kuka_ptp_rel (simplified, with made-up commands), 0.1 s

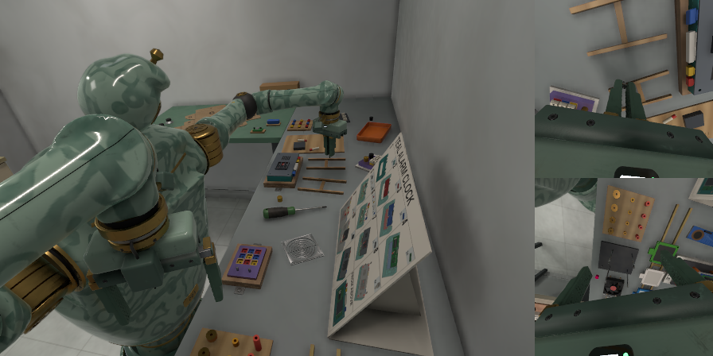R joints 147 49 -91 127 -90 120 -86, 346 -182 1082, -1 0 -100, 82 57 -1, 110. L joints 105 100 -86 94 128 -116 100, 366 615 897, 0 1 -100, -92 39 1, 8. Torso joints 205. Base. Camera 598 -350 1404, -39 76 -51, 91 39 -12

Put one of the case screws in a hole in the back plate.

R: PTP_REL {A1 0.10, A2 0.03, A3 0.06, A4 0.00, A5 0.04, A6 0.09, A7 -0.03}
L: PTP_REL {A1 -0.78, A2 2.99, A3 0.74, A4 1.04, A5 0.24, A6 -0.07, A7 6.24}
L: GRIP(0.0)
